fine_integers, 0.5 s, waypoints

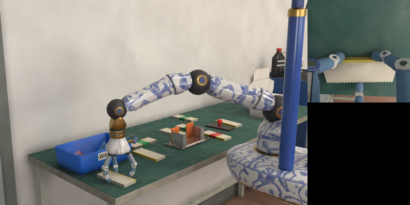R 412 525 834, 0 1 -100, -89 45 0, 70, tips 0 -40 146, 34 17 145, -43 27 146. Base. Camera -591 1356 1387, 69 -70 -21, -71 -70 -1
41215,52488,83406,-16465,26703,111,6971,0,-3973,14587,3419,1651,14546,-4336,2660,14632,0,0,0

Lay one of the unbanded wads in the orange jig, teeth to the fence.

41261,50713,85491,-16163,26991,27,5510,0,-2836,14325,2179,1215,14255,-2207,1299,14255,2,-10,1
